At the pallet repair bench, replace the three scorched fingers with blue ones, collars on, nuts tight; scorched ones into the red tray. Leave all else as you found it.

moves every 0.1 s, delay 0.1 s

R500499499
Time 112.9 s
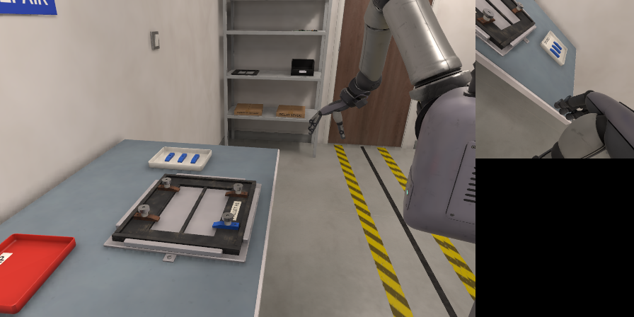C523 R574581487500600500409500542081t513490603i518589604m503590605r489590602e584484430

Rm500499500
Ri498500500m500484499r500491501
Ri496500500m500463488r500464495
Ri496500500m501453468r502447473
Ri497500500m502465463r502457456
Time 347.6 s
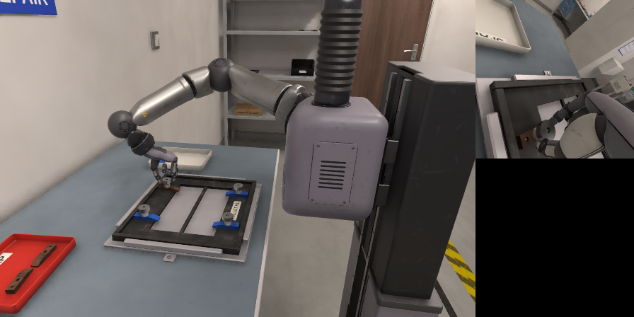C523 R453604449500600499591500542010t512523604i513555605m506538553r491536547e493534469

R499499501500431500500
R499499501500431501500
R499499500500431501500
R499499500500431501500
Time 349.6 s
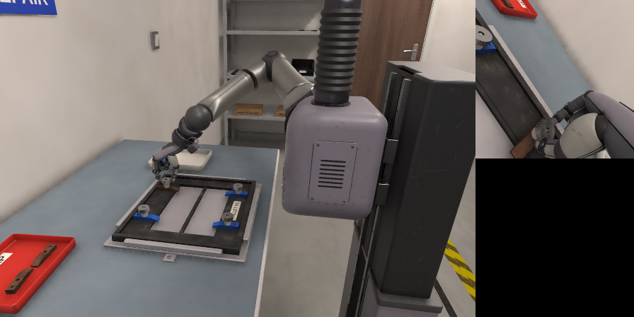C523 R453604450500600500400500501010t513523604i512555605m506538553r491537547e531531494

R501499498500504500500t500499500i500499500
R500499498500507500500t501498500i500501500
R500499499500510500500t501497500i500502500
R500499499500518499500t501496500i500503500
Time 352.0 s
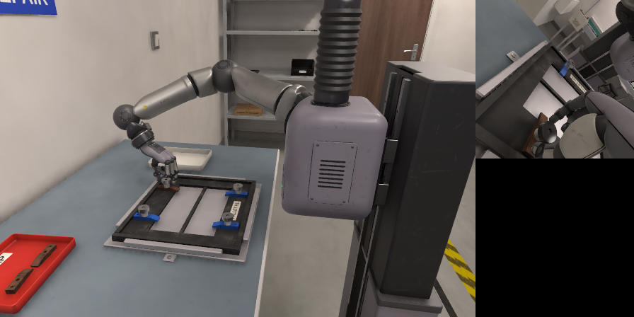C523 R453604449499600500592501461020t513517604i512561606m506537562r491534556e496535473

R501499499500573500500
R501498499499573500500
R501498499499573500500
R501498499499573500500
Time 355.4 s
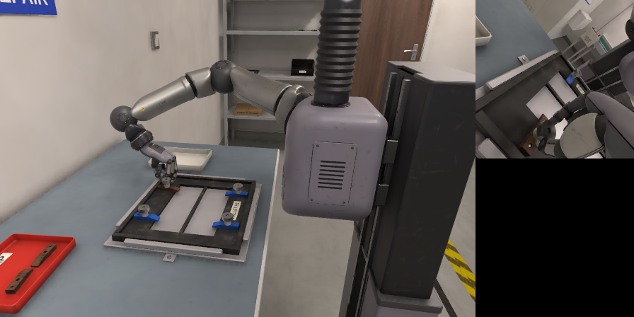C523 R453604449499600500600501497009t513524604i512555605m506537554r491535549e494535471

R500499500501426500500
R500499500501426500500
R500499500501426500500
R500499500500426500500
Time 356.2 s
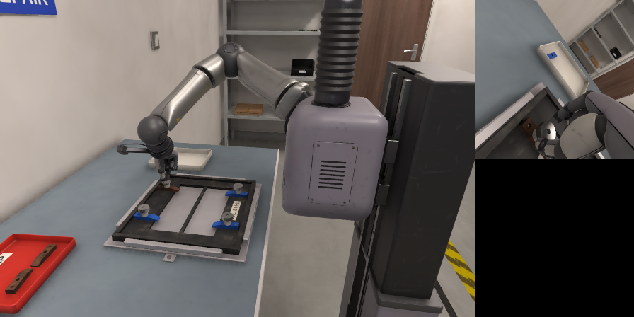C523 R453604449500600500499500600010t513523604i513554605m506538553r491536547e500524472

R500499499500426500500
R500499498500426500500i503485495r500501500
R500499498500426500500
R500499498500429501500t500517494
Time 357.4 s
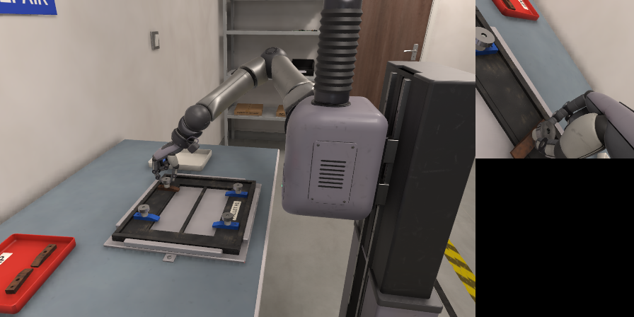C523 R453603449500600500400500499010t512523604i514554605m506538553r491536547e530529493

R500499499500502500500t501508498i500492498
R500499499500504500500t500500499i500499500
R500500499500508500500t500499500i500501500
R501500499500514500500t500498500i501503500
R501500499501524500500t500497500i500504500
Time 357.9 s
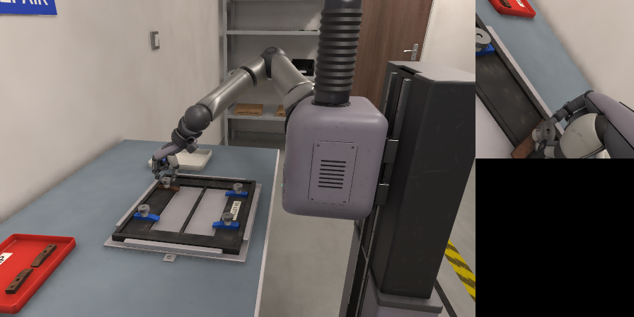C523 R453603449500600500400500504013t512521604i513556605m506538553r491536547e530528493

R500499499501536500500t500495500i500505500m500499502r500499502
R500499499501550500500t500496500m500499505r500499504
R499499499500561500500i499502500m500499506r500499504e452486471
R499499499500569501500m499500506r500499505
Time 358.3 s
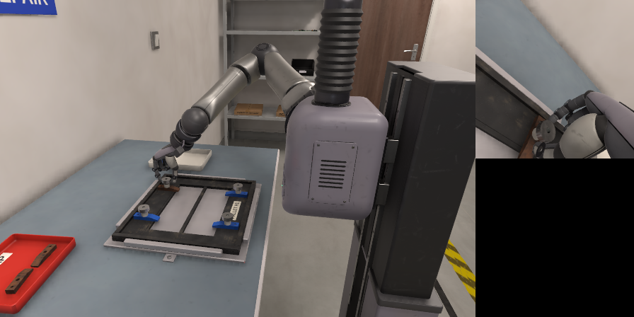C523 R453603449501600500410501543019t512517604i514561605m506537556r491535550e523525489

R500499498500572501500r500499504
R501499498501573501500t501500500m500500503r500499504
R501499498501573500500
R501499498501573500500m500500501
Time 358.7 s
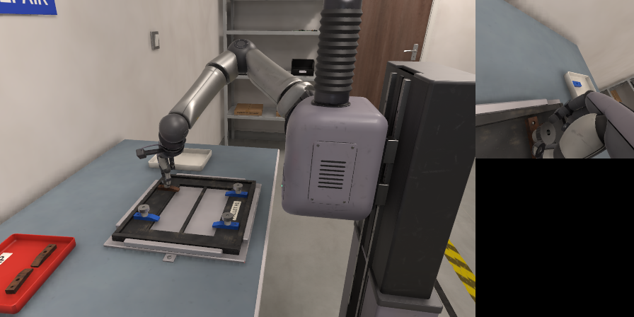C523 R453603450500600499467501594020t512517604i513562605m505537562r491534555e507522478

R501499498501574500500
R501499498501573500500
R501499498500573500500
R501499498500573500500
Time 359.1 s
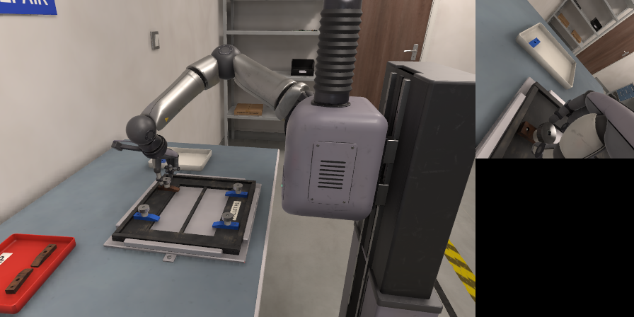C523 R453603450500600500545500589020t513517604i513562605m505537562r491534556e496525469

R501499498500573500500
R501499499500573499500
R500499499500573499500
R500499499500573500500
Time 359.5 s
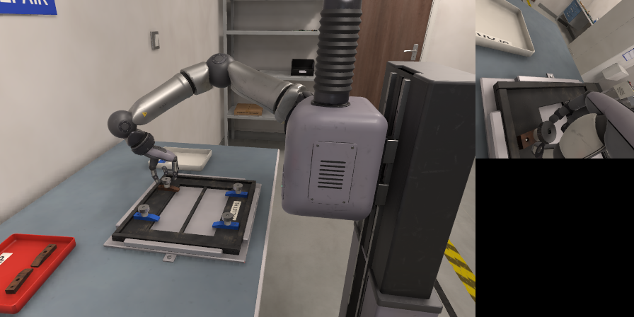C523 R453603449500600500596500529020t513517604i513562605m505537562r491534556e493531467

R500499499500573500500
R501499499500574500500
R501499499500574500500
R501498499500574499500
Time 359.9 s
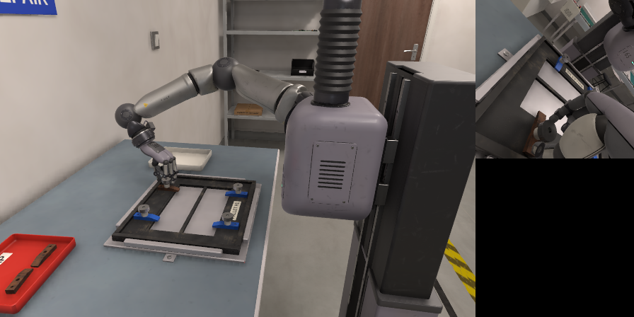C523 R453604449499600500587501451020t513517604i513562605m505537562r491534556e496534473

R501498499500573499500
R501498499499573500500
R501499499499573500500
R501499499499574500500e555496528
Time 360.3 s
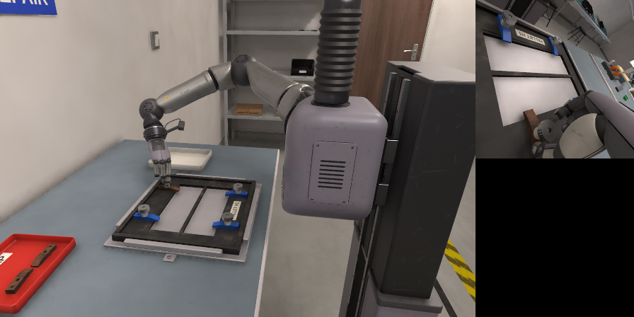C523 R453604450500600501525501403020t513517604i513562605m505537562r491534556e509533484

R500499498499571500500
R500498497499557501500
R500498497498540501500
R500498497498522501500
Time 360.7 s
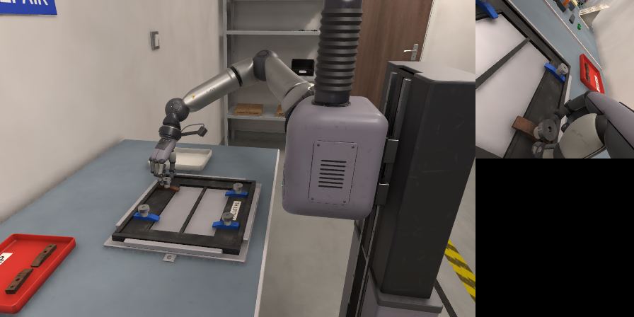C523 R453604450500600501455501411020t513517604i513562605m505537562r491534556e524530492

hold
hold
hold
hold
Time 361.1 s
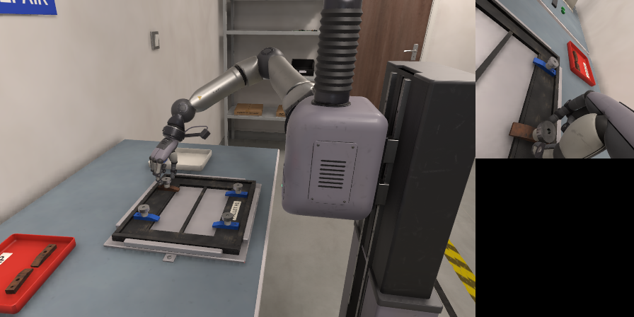C523 R453603449500600499443499418020t513517604i513562605m505537562r491534556e527529492

hold
R500499499501499500500t500504500i500495500
R500500500501497500500
R500500500501496500500t500504500i500494500
R500500499500495500500t500504500i500494500
R500499499500493500500i500499499
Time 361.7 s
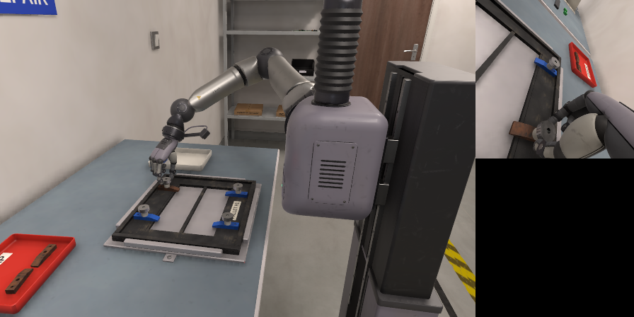C523 R453603449500600500446500416013t513521604i513557606m505537562r491534556e527529492

R500499499500489500500t500503500i500500499
R500499500500480500500t500505499i501492498r500500499
R500499499500469500500t500510497i502485496m500500497r500500497
R500500499500453500500t500513496i502482495
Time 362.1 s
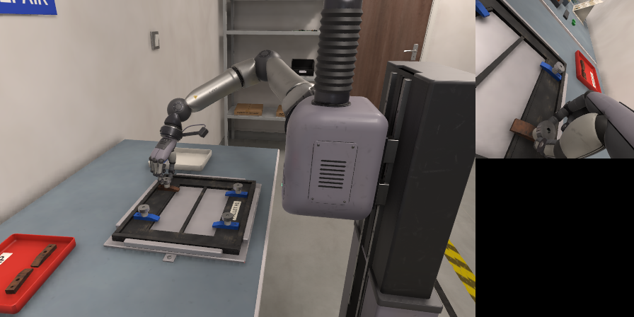C523 R453603449500600500458500409011t513523604i513556605m505537562r491534555e526530492

R500500499500440500500
R500499499500431500500t500514496i503482494m500500497r500500498
R500499499500427500500i503481494r500500498
R500499499499426500500m500500497r500500498
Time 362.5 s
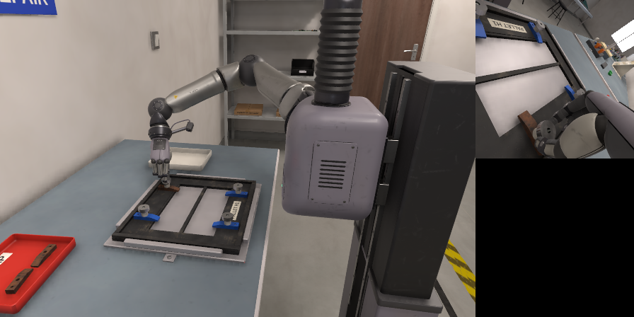C523 R453603449500600501520501402010t513524604i512555605m505537558r491534552e514533488

R500499499500426499500m500500497r500500498
R500499500500426499500
R500499500500426500500m500500498r500501498
R500499500500425500500
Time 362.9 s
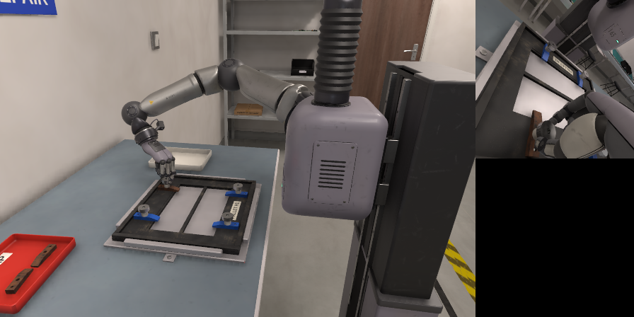C523 R453603449500600500585500447010t513523604i512555605m505537555r491534550e500535477

R500499500500425500500
R500499499501425500500m500501499r500501498
R500499499501426500500
R499499499501426500500
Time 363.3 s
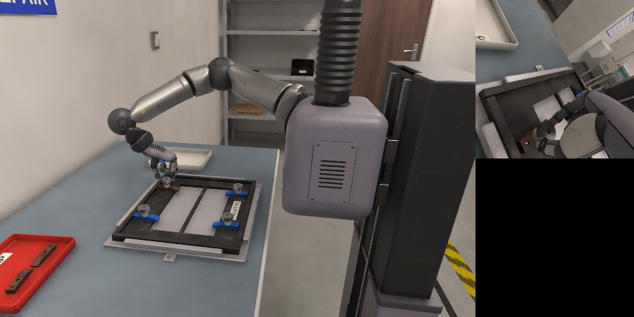C523 R453603449500600499596501526010t513523604i512555605m505537554r491536548e493533469

R499499499501426500500
R499499499500426500500
R500499499500426500500
R500499499500425500500
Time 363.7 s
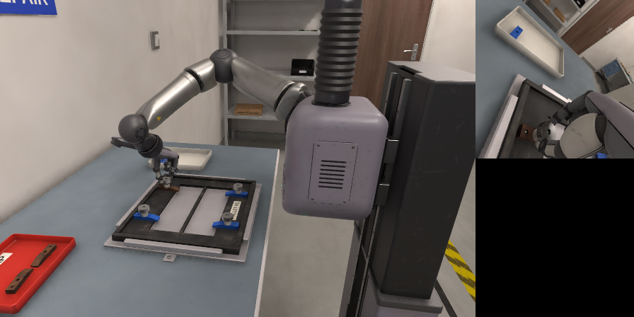C523 R453603449500600500547500588011t512523604i512555605m505538553r491536547e495528468

R500499499500425500500
R500499499500425500500t502516495i503483494m500500499
R500499498501426500500
R500499498501426500500
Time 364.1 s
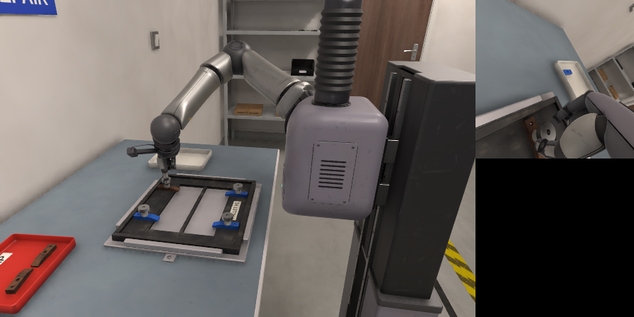C523 R453603450500600499468501595011t512522604i513554605m505538553r491536547e503523475

R500499498501426500500e556514542
R501499498500426500500
R501499498500428501500
R501499498500442501500
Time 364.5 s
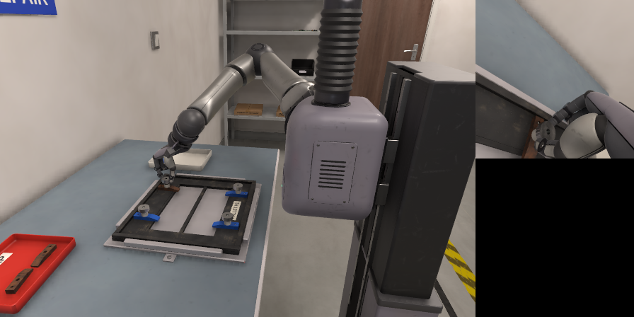C523 R453603449501600500409501542011t513522604i513554605m505538552r491536547e519525488

R500499498500459502500
R500499499500477501500
R500499499
hold
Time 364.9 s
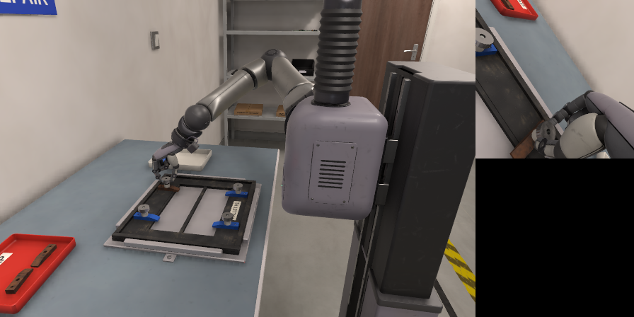C523 R453603449500600500400500498011t513523604i513554605m505538552r491536547e530530493

hold
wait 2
R500499499500502500500t500508498i501491498
R501499499500505500500t499500500i500499500
R501499499500509500500t500499500i500501500
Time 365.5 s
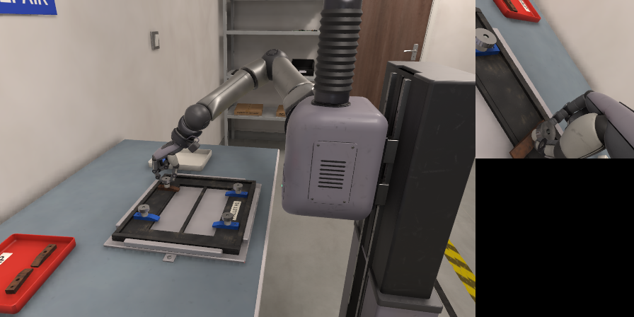C523 R453603449500600500400500497011t513522604i513554605m505538552r491536547e531530494

R500500499501514500500t500498500i500502500
R500500499500524500500t500496500i500503500
R500500499500535500500t500495500i500506500m500499502r500499502
R500499499500550500500t500497500m500499505r500499504
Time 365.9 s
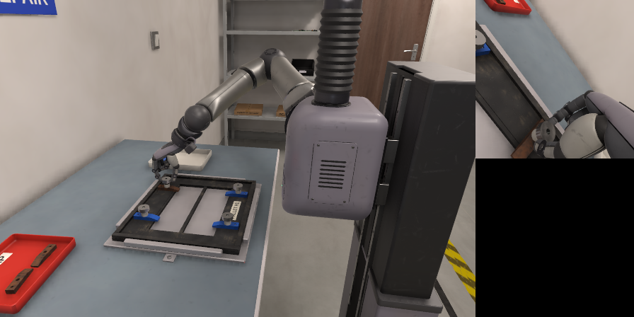C523 R453603449500600500401500511015t512520604i512557606m505538552r491536547e528529493

R500499499500562500500r500500505e451484471
R500499499501570500500m500500505r500499505
R500499498501573500500m500500505r500499504
R500499498501574500500m500500505r500499503
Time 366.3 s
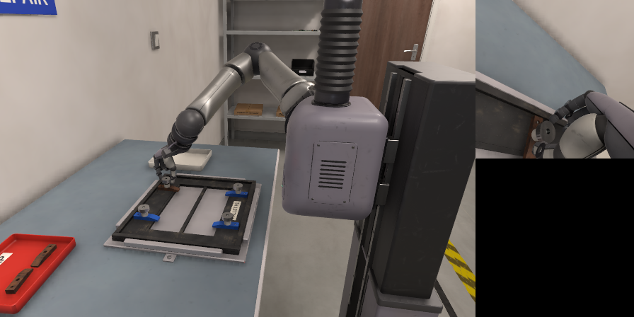C523 R453603450501600499425501566020t512517604i512562606m505537558r491535552e515524485

R501499498501574501500
R501499498501574500500r500500501
R501499498501574500500e469515476
R501499498501574500500
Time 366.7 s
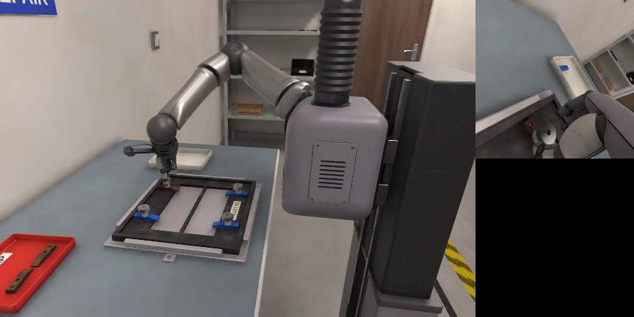C523 R453603450500600499496501600020t512517604i512563606m505537562r491534555e501524473

R501499498501574500500
R501499498500574500500
R501499498500574500500
R501499499500574500500
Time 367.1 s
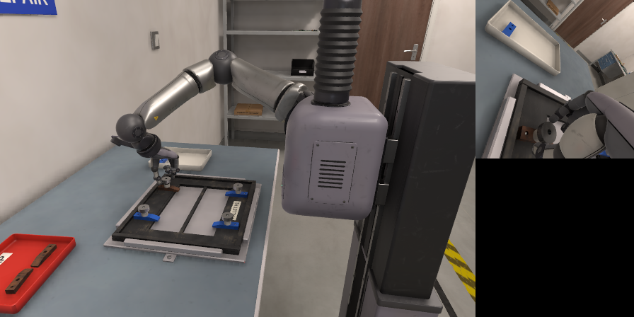C523 R453603449500600500570500571020t512517604i512563606m505537562r491534555e494529468

R501500499500574499500
R500499499500574499500
R500499499500574500500
R500499500500575500500
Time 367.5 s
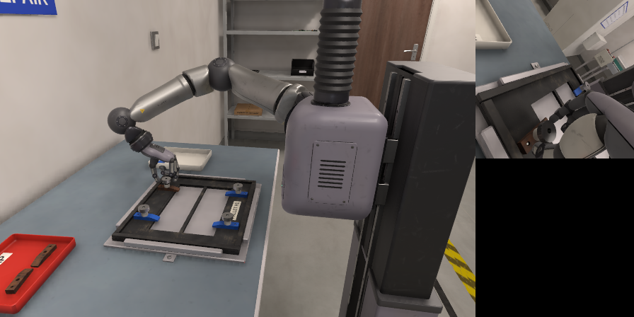C523 R453603449500600500600500498020t512517604i512563606m505537562r491534555e494534470

R501499500500575500500
R501498499500575499500
R501498499500574499500
R501499499499574499500
